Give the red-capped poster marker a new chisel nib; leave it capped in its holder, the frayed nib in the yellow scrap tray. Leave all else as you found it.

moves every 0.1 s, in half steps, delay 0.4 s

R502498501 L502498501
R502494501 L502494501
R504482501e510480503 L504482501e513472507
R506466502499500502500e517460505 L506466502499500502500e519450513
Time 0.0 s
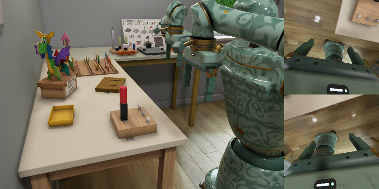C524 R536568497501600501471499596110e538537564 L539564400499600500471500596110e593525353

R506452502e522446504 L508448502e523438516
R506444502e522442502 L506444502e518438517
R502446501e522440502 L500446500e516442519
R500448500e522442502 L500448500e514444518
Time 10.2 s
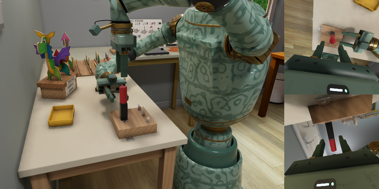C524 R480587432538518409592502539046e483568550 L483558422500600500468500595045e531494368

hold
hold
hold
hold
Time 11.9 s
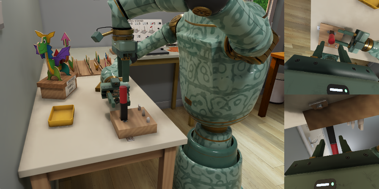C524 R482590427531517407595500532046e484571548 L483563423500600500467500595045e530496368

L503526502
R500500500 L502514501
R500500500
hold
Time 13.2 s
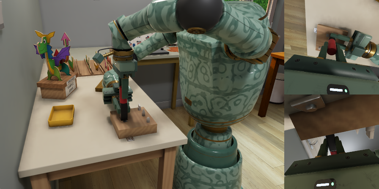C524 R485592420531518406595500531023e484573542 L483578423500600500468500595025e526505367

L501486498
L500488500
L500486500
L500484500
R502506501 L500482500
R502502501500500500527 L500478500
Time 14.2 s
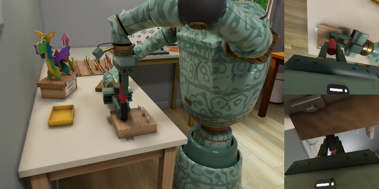C524 R485592420531517407595500531023e484573542 L483573423500600500468500595025e527503367

hold
hold
hold
hold
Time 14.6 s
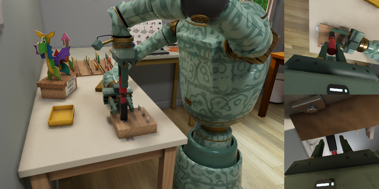C524 R485592420531517407595500531050e484573542 L483568423500600500468500595025e529500367

R500498514505492510500 L501484498
R497498527509482520500 L504472493
R493496536513476525500 L512468474
R494498539514474526500e474446507 L520476451
R492494538514474526500e474442507 L527486425
R495490534513474528480 L532496409
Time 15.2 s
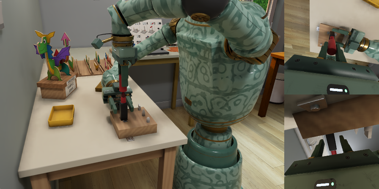C524 R485592422534521408594504535050e483572542 L483566422500600500468500595025e529499367

R496484533513474528500 L535500401
R495478530513474528500 L535498401
R495474526516474527500 L535498401
R499472521516474527500 L533500407
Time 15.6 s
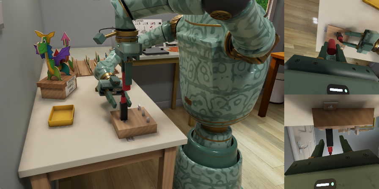C524 R483591430544536418584516552050e478561544 L488562410500600501468499595025e537498360

R500468514513474528500 L527500425
R500466512513474528500 L519500448
R499466509513474528500 L510500473
R500466507514474526500
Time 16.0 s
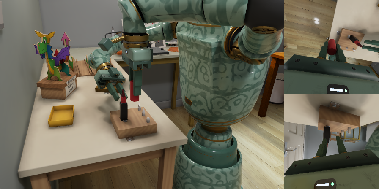C524 R482587436549554431568525569030e474550543 L494562390500600501468499595025e552502348

R502466504514476526500
R501466503513476528500
R502466497513474528500 L502498501
R503468492515474529500
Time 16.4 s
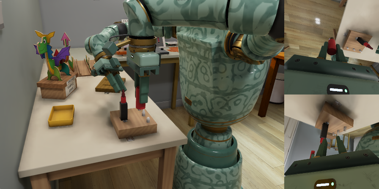C524 R481580438549569447548530582030e471537539 L498562380500600500468500595025e560506343

R504472486514474526500
R505476482514476526500
R505480477513474528500
R506484473513474528500
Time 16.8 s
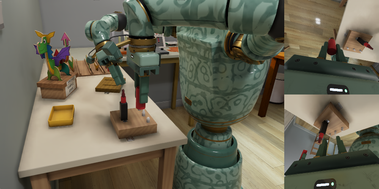C524 R481573438542583463526528592030e470525531 L498562380500600500468500595025e560506343

R507488471513474528500
R508492469513476528500
R508496469513476528500
R506496468513474528500
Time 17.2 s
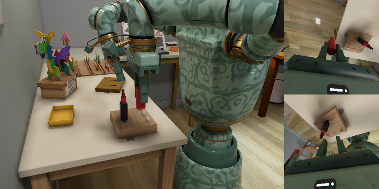C524 R482569434530593479503522598030e472514520 L498562380500600500468500595025e560506343

R505498470513476528500
R504500472511478524500
R502500482506486516500
R502498494
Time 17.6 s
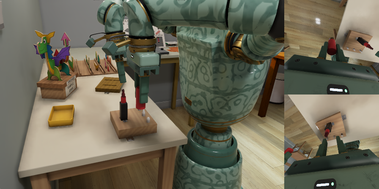C524 R483567428514599492482510598030e478506506 L498562380500600500468500595025e560506343

hold
R502498501500500500500
hold
hold
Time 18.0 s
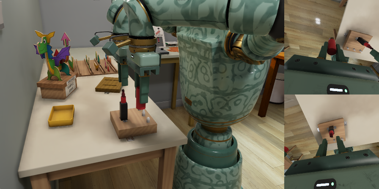C524 R483567423500600500468500595030e484501495 L498562380500600500468500595025e560506343

R500500500
hold
R500502500
R500512500
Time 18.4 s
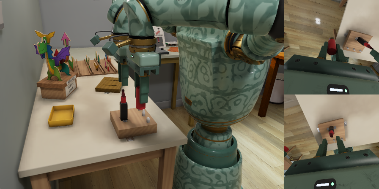C524 R483567423500600500468500595030e485501494 L498562380500600500468500595025e560506343

R500526500
R500538500
R500544500
R500538500
R500526500
R500512500
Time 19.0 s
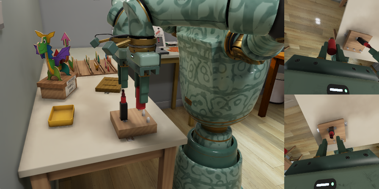C524 R483570423500600500468500595030e484503494 L498562380500600500468500595025e560506343

hold
hold
hold
R502498501500500500470
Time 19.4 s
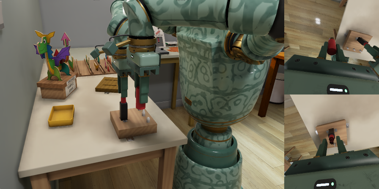C524 R483578422500600500468500595030e483507493 L498562380500600500468500595025e560506343

hold
hold
hold
hold
hold
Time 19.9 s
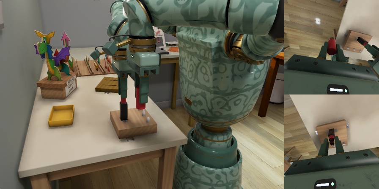C524 R483578422500600500468500595011e483507493 L498562380500600500468500595025e560506343

R502496501
R502494501
R502492501
R502488501
R500490500
R500486500
R502478501
R502474501
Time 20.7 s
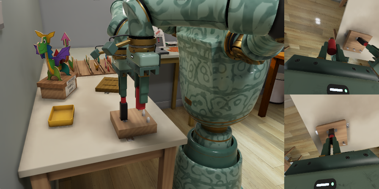C524 R483577422500600500468500595009e483507493 L498562380500600500468500595025e560506343

R502482501
hold
hold
hold
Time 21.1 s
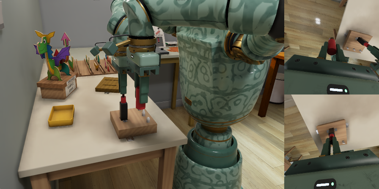C524 R483574422500600500468500595009e484505493 L498562380500600500468500595025e560506343

R482498505
R462498511499500502500
R432500518497500505500
R409502523495500511500
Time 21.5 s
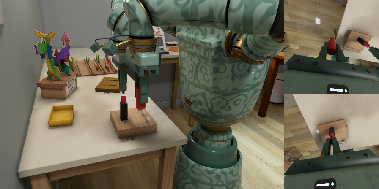C524 R483572422500600500468500595009e484504494 L498562380500600500468500595025e560506343

R396506526495500516500
R393514526495500518500
R394528525495500518500
R397540524495502518500
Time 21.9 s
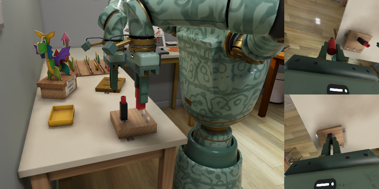C524 R473572425498600499468501595009e482505496 L498562380500600500468500595025e560506343

R399548523494502520500
R405554522493500519500
R408558522493500519500
R413556520494500517500
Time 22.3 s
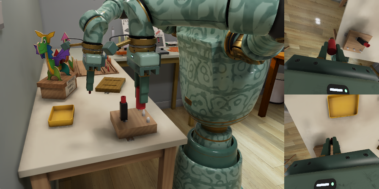C524 R450577430486599495468500595009e479508500 L498562380500600500468500595025e560506343

R430544517495500516500
R450532511497500512500
R475516505
hold
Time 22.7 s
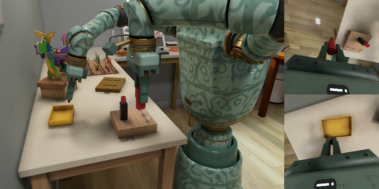C524 R430588435474596491468500595009e476517503 L498562380500600500468500595025e560506343

hold
hold
R500510500
R500524500
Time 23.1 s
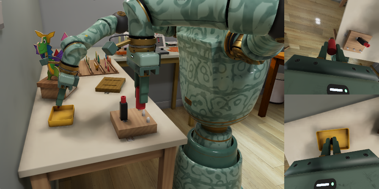C524 R421594437467594489468500595009e475524503 L498562380500600500468500595025e560506343

R500536500
R500540500
R500532500
R502524501
hold
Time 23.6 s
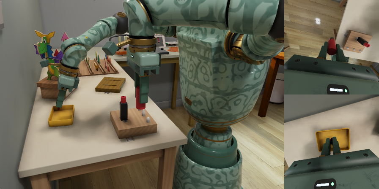C524 R421597437467594489468500595009e475525502 L498562380500600500468500595025e560506343

R500504500
hold
hold
R502498501500500500521
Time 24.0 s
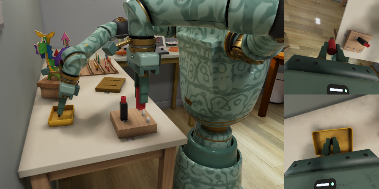C524 R421604437468594489468500595009e475530501 L498562380500600500468500595025e560506343

hold
hold
hold
hold
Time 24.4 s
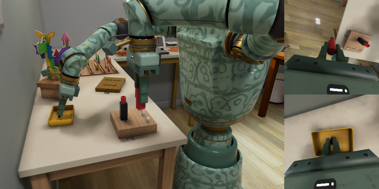C524 R421605437467594489468500595009e476531501 L498562380500600500468500595025e560506343

hold
hold
hold
hold
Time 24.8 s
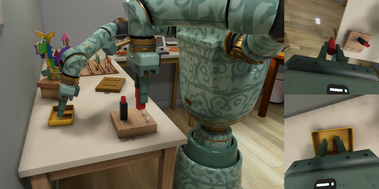C524 R421605437467594489468500595030e475530501 L498562380500600500468500595025e560506343

hold
R503482499
R504462500
R511440502500500496500
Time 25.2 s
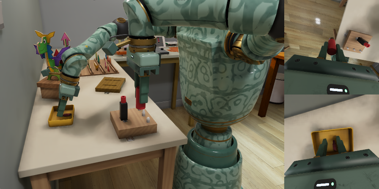C524 R421605437467594489468500595030e475530501 L498562380500600500468500595025e560506343

R524434503502500489500
R551446502504500486500
R577468502504500486500
R597488505505500484500
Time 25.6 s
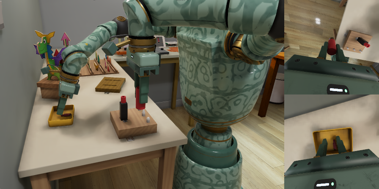C524 R421601437467594489468500595030e475528502 L498562380500600500468500595025e560506343

R610496506506500483500
R615500505506500483500
R617500506506500483500
R617502506506500483500
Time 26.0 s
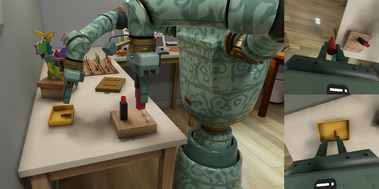C524 R431591437475596491468500595030e475519505 L498562380500600500468500595025e560506343

R617502506506500483500
R617500506505500482500
R615500505505500484500
R614500504505500489500
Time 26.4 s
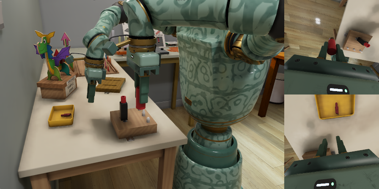C524 R454590438486599495468500595030e475513509 L498562380500600500468500595025e560506343

R608500503502500494500
R586500503
R562500504
R532500502
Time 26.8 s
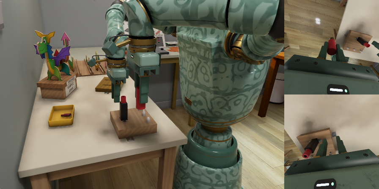C524 R478590440498600499468500595030e475511508 L498562380500600500468500595025e560506343

R512500500
hold
hold
R502498501
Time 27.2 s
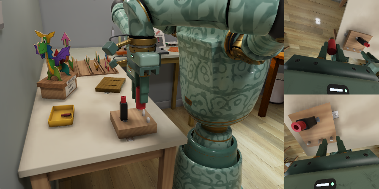C524 R496590440500600500468500595030e477510506 L498562380500600500468500595025e560506343

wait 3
R500512500
R500524500
R500534500
R500534500
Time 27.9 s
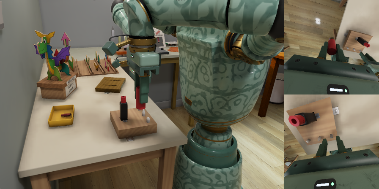C524 R497590440500600500468500595030e477510505 L498562380500600500468500595025e560506343

R502530501
R502520501
R500512500
hold
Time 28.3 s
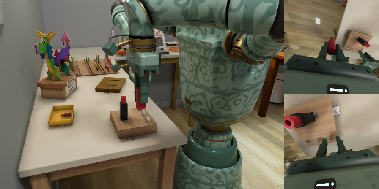C524 R497594440500600500468500595030e476513504 L498562380500600500468500595025e560506343

hold
hold
R502498501500500500470
hold
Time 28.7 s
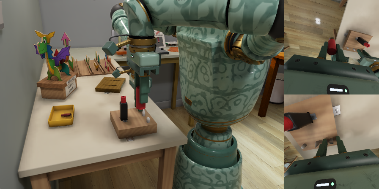C524 R497599440500600500468500595030e476516504 L498562380500600500468500595025e560506343

hold
hold
hold
hold
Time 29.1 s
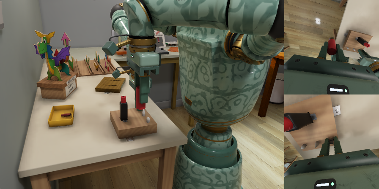C524 R497599440500600500468500595010e476516503 L498562380500600500468500595025e560506343

R502482501
R500460500
R494434491
R486414481
R476406468
R468412458
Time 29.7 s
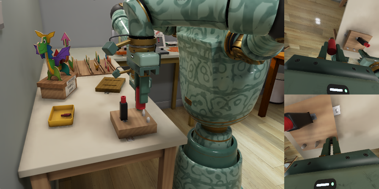C524 R497598440500600500468500595009e476515504 L498562380500600500468500595025e560506343

R461434449
R459458445
R461482449
R468496461
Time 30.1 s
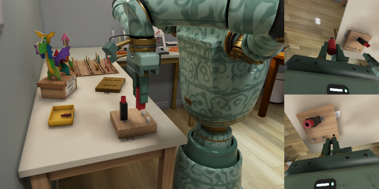C524 R494582437500600500468500595009e478506504 L498562380500600500468500595025e560506343

R481502478
hold
R500500500
hold
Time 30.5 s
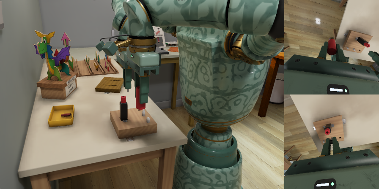C524 R486572426501600500468500595009e483503496 L498562380500600500468500595025e560506343

R500500500
hold
hold
hold
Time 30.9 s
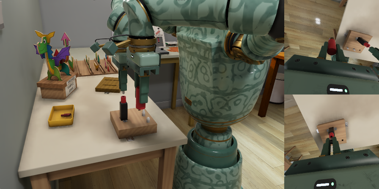C524 R483572423500600500468500595009e484504494 L498562380500600500468500595025e560506343

R502506501
R500514500
R500516500
R500516500
R502516501
R502518501
